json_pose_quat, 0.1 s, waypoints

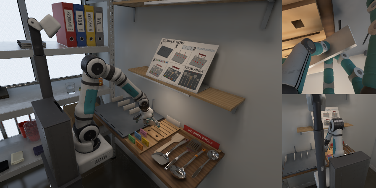R 547 -8 69, 43 10 -90, 80 41 43, 2, tips 0 -10 146, 90 -29 145, 6 6 145, -6 6 145, -90 -29 145. Base. Camera -200 -707 748, 62 67 -41, 75 -66 6
{"arm": {"position": [0.547, -0.008, 0.069], "rotation": [0.158, 0.518, 0.825, 0.162], "gripper": 0.002, "thumb": [0.000, -0.010, 0.146], "index": [0.090, -0.029, 0.145], "middle": [0.006, 0.006, 0.145], "ring": [-0.006, 0.006, 0.145], "little": [-0.090, -0.029, 0.145]}, "base": [0.000, 0.000, 0.000]}

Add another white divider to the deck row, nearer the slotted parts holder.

{"arm": {"position": [0.534, 0.015, 0.068], "rotation": [0.130, 0.426, 0.883, 0.148], "gripper": 0.000, "thumb": [0.000, 0.005, 0.136], "middle": [-0.002, -0.003, 0.139], "ring": [0.003, -0.004, 0.137]}, "base": [0.000, 0.000, -0.001]}
